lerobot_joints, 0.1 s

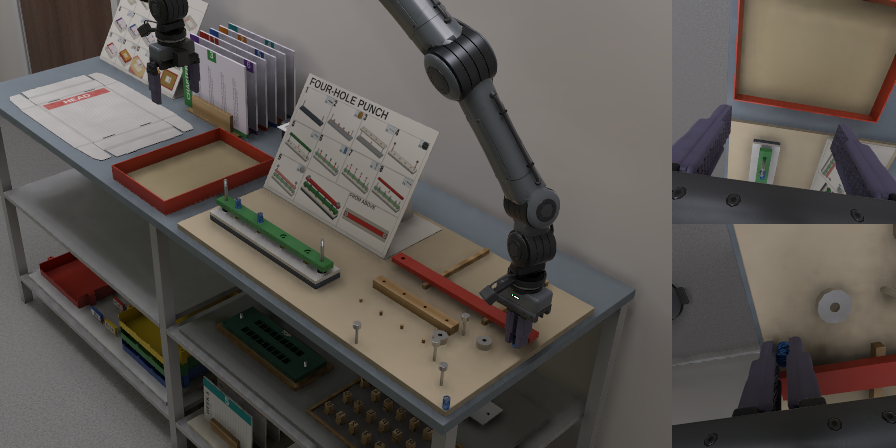R joints 8 59 -71 42 -25 13 73, 159 -656 53, 0 0 -100, -1 100 0, 12. L joints -44 78 -43 139 -4 -57 -5, 40 291 266, 0 0 -100, 100 0 0, 94. Torso joints 735. Base. Camera -1023 -1422 1145, 58 62 -53, 74 -67 2
{"right_j1.pos": 7.6, "right_j2.pos": 59.2, "right_j3.pos": -70.9, "right_j4.pos": 42.2, "right_j5.pos": -24.6, "right_j6.pos": 12.7, "right_j7.pos": 72.9, "right_grip.pos": 13, "left_j1.pos": -43.9, "left_j2.pos": 78.2, "left_j3.pos": -43.3, "left_j4.pos": 138.6, "left_j5.pos": -3.8, "left_j6.pos": -56.9, "left_j7.pos": -5.4, "left_grip.pos": 100, "t1.pos": 735.1, "forward.pos": 0.0, "left.pos": 0.0, "turn_left.pos": 0.0}

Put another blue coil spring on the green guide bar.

{"right_j1.pos": 5.2, "right_j2.pos": 68.5, "right_j3.pos": -72.2, "right_j4.pos": 60.2, "right_j5.pos": -21.9, "right_j6.pos": 6.2, "right_j7.pos": 76.3, "right_grip.pos": 0, "left_j1.pos": -43.9, "left_j2.pos": 78.3, "left_j3.pos": -43.2, "left_j4.pos": 138.7, "left_j5.pos": -3.8, "left_j6.pos": -56.9, "left_j7.pos": -5.3, "left_grip.pos": 100, "t1.pos": 734.5, "forward.pos": 0.0, "left.pos": 0.0, "turn_left.pos": 0.0}
